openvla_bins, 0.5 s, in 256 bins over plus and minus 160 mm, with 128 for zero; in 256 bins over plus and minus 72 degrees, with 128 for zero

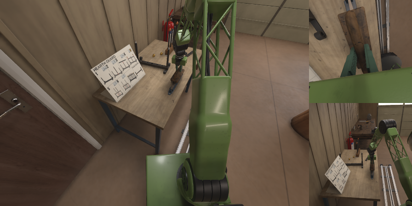R 208 -273 1018, 12 56 82, 88 32 -34, 21. Base. Camera 1488, 0 -62 -78

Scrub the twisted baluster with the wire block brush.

119 142 117 128 128 128 0 128 128 128
